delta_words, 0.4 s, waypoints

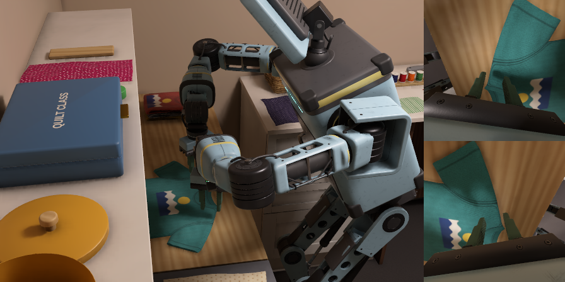R -51 932 1380, 0 100 -1, 83 0 56, 38. L -8 938 1182, 1 100 0, -98 1 19, 38. Base. Camera 990, 0 52 86, 100 1 0

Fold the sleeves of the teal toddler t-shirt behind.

R down 36 near 1 tipaway 0 L down 37 tipaway 0 B500500500
